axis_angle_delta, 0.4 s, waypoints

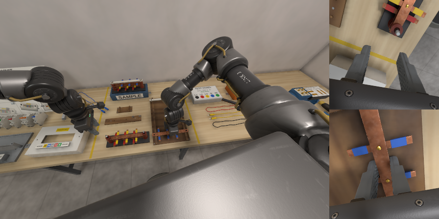R 386 -157 20, 0 0 -100, -98 19 0, 19. L 472 222 144, -1 -1 -100, -100 0 1, 41. Base. Camera 121 -23 643, 57 -19 -80, -32 -95 0

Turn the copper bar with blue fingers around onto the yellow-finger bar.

right position: 0.0 0.3 1.2; rotation: 0.00 0.00 -1.00 2.0; gripper: 0.0
left position: 1.8 6.5 0.0; rotation: 0.22 -0.98 -0.02 0.4
base: 0.0 0.0 0.0
